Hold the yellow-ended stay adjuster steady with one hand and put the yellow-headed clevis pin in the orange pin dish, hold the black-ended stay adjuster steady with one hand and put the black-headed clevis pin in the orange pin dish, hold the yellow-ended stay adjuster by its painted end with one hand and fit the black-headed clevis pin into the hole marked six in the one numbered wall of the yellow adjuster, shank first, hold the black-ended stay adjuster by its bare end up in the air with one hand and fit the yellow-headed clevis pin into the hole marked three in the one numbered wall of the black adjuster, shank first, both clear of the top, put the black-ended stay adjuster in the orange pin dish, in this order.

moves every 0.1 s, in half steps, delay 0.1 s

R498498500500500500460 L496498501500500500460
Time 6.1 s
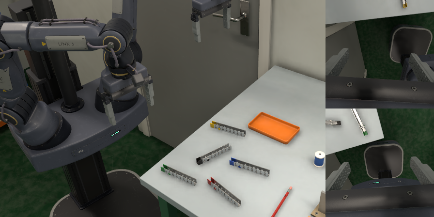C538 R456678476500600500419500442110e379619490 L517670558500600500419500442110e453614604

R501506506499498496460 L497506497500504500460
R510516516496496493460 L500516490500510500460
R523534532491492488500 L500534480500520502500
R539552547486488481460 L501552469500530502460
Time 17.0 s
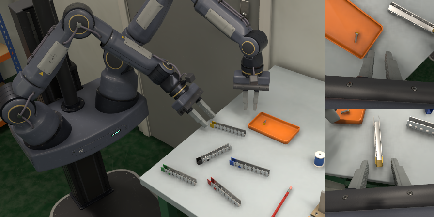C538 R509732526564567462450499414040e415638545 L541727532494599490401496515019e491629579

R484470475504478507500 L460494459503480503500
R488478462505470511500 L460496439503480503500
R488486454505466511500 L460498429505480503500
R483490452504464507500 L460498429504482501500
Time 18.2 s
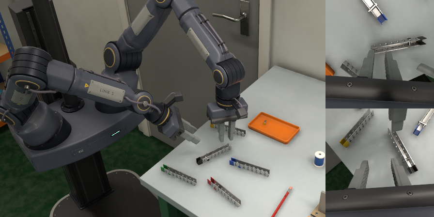C538 R497727498566574515521501402040e395642468 L517727492493600495404492472019e487631556

R481506431504464489500 L450510458503474503500
R485508432501466487500 L452510466503474503500
R489508441502472489500 L461510474502480502500
R493506459502480491500 L471506482502486500500
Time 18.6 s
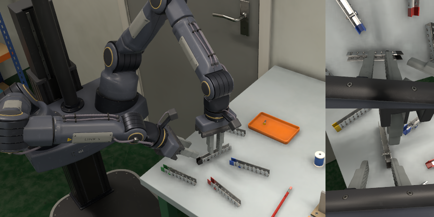C538 R493729484565568532543501410040e382668446 L508730484492600495411491455019e484631549

R496502480501488496500 L486502491
R499500494 L494500499500498500500
hold
hold
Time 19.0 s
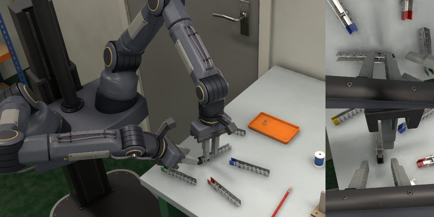C538 R493729481565567536548501412040e380674444 L506730483493600496412492453019e484631548

hold
hold
hold
R498500502
R499500504 L500498502
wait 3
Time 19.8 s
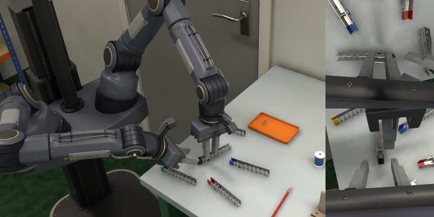C538 R493729482565567536548501412040e380674444 L507730483493600496412491453019e484632548

R500506502500500498487 L498506500
R505514503 L496512501
R509524504 L496522499500498500500
R514528507 L496526499
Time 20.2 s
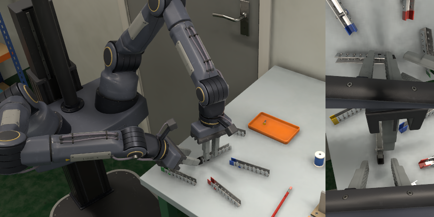C538 R495732482565567536548500412040e382676444 L506733483493600496412491452019e484632547

R514526507 L496526501
R512518508 L497520503
R507508505 L497512503500500500500
R503504503 L497506503
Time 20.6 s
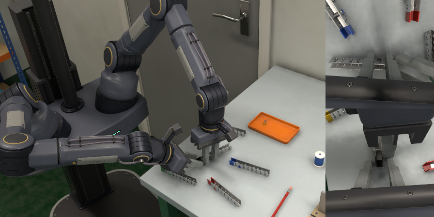C538 R497736484565567536548500412027e385678444 L506737483492600496413491452019e485634545

R500500502
hold
R498498502500502500473
hold
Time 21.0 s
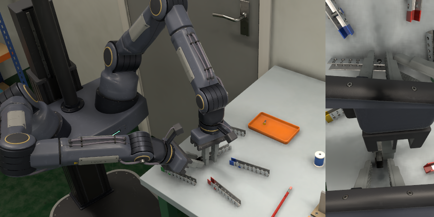C538 R498737484565567536548500412027e385678445 L506738483492600496413491452019e485634545

hold
R498498500 L497500503
hold
hold
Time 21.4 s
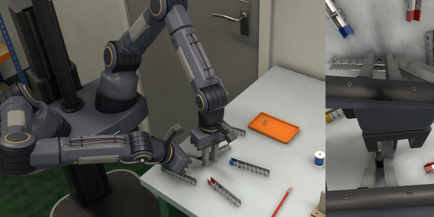C538 R497737484565567536548500412013e385678445 L506738483492600496413491452019e485634545

L498498502
hold
L498498502500500500481
hold
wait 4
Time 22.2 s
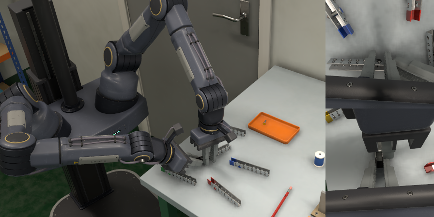C538 R498737484565567536548500412013e385678445 L506738483492600496413491452009e485634545

hold
hold
L501500496
L504500491
L508498482
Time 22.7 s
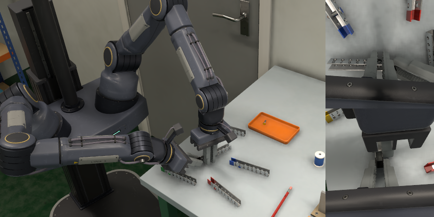C538 R498737484566567535547500412013e385678445 L506738483492600496413491452008e485635544

L513498477
L513498475
L511496477
L507486486
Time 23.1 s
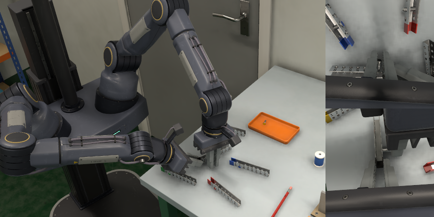C538 R498737484566567535547500412013e385677445 L509738478492600496413491452009e486638541

L505474495
L511456502500504500500
L521448512500510500500
L543456528498520498500
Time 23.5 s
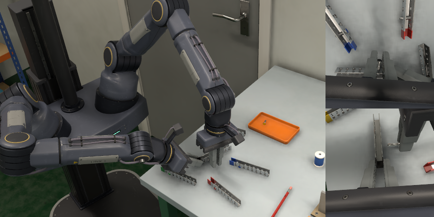C538 R497737484566567536547500412013e385677445 L511731477492600496412491454009e486636543

L562472540495530497500
L572484548495536497500
L574490549495538497500
L577496551495538495500
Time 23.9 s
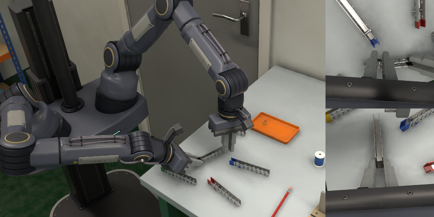C538 R498737484566567536548500412013e385677445 L524726485493600495404492474009e491636551

L576498549495538495500
L574500549495538495500
L574502549495538495500
L574506549495538495500
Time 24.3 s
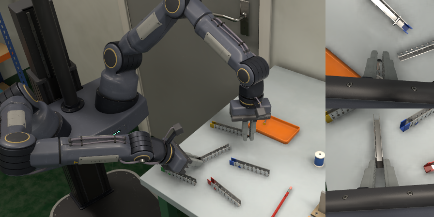C538 R498737484566567536548500412013e385677445 L540726496494600493400494502009e497640557

L574508547497540495500
L574514549497540495500
L569516546495536495500
L556514539497528495500
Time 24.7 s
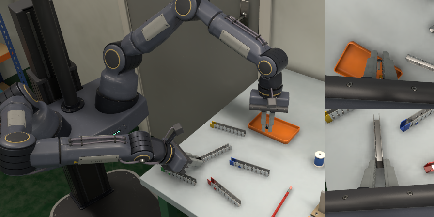C538 R498737484566567536548500412013e385678445 L556729506495600491405498530009e504646561

L536508525497520497500
L517502511
hold
hold
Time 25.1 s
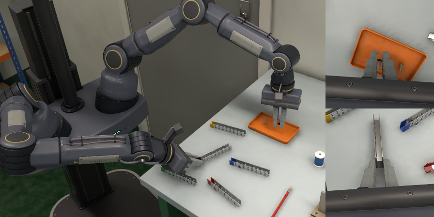C538 R498737484566567536548500412013e385677445 L563731510496599490409500541009e507649563

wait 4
L496496501
L496496501500502500500
hold
hold
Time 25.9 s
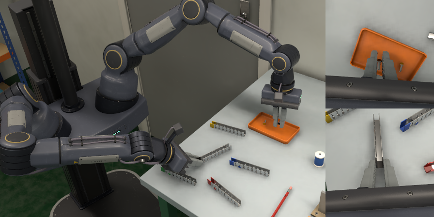C538 R498737484566567536548500412013e385677445 L563730510496599490409500542009e506649563

L498506500500498500500
L498516500
L500524500498498500500
L500526500
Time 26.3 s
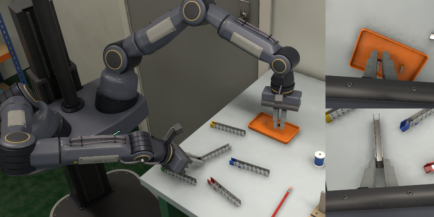C538 R498737484566567536548500412013e385678445 L563734510495599490409500541009e507650562

L498520500
L498512498498500500500
hold
L498500500500500500510
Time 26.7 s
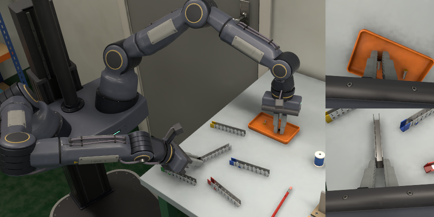C538 R498737484566567536547500412013e385678445 L563737510495599489409500540009e508652562

hold
hold
hold
hold
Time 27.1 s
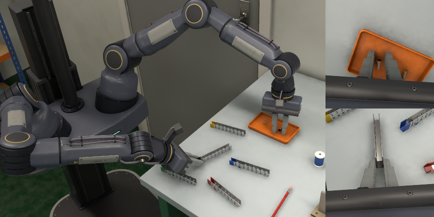C538 R498737484566567536548500412013e385678445 L563737510495599489409500540019e508652562

hold
L498492500
L498484500
L498474500
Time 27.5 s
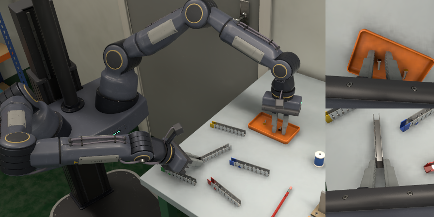C538 R498737484566567536548500412013e385678445 L563736510495599489409500540019e508651562

R498498500500500500517 L496468499
L496472499502500498500
L496480501505500497500
R496498501
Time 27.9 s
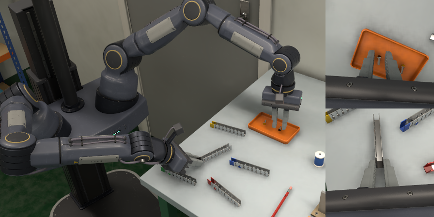C538 R498737484565567536548500412022e385678445 L563731510496599491408500540019e507649562

R494494499 L498496500503502497500
R489484496 L498498500
R485472495498500500510
R484464501499506504500e491470504
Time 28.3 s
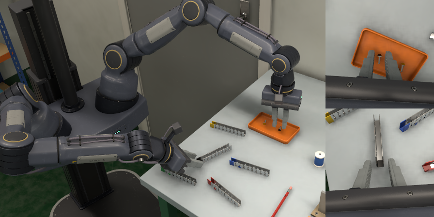C538 R496734483565567535547500412040e384675444 L563731510497600492409501541019e506649562

R489462515502512510500e503452516
R501470533501520516500e526428535
R512478546502526520500e549412555
R518484555501532522500e560412571
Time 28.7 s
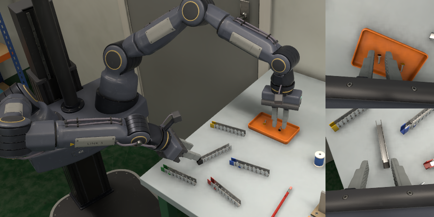C538 R496728489562573528535505407040e388661451 L563731510497600492409501541019e506649562

R518490555501534522500e562420579
R518494555500536520500e561432585
R518496555500538518500e560444589
R519498557498538517500
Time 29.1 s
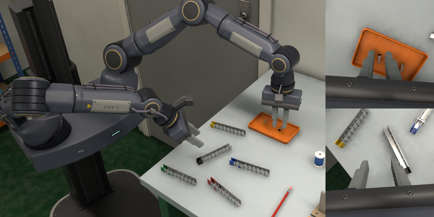C538 R501727500555582513509509401040e401646469 L563731510497600492409501541019e506649562

R519496557497538515500
R518498555497538513500
R518502555497538513500
R519506557496540511500
